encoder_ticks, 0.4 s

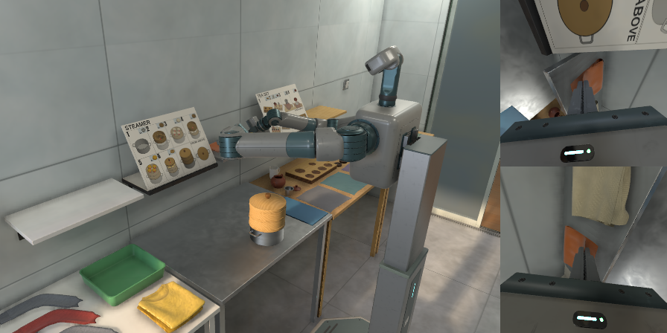R joints 63 20 -61 86 32 -64 -41, 851 -45 392, 73 25 -63, -65 -3 -76, 2. L joints 84 31 -97 88 42 -39 -15, 845 71 390, 72 -36 -59, 64 4 76, 2. Torso joints 939. Base. Camera -468 1455 1126, 58 -71 -40, -77 -64 1
2765,2280,1360,3027,2409,1317,1586,2,3001,2397,947,3055,2522,1606,1878,2,939,0,0,2048

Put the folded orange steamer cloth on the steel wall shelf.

2763,2281,1360,3027,2404,1321,1587,15,3002,2396,947,3054,2525,1606,1877,15,939,0,0,2048
